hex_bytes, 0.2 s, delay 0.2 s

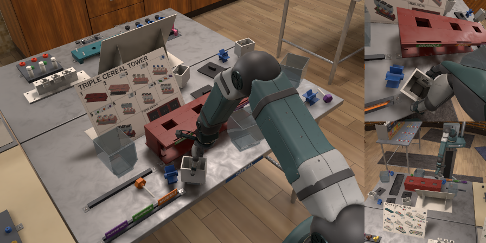R 7 936 819, -23 89 -38, 14 42 90, 68, tips 15 4 125, 21 87 126, 4 89 125. Base. Camera 1811, -3 66 75, 100 4 0

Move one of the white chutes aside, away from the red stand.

8137C57988008008009027F58118017F67DD7FF7FC7D7801800800800
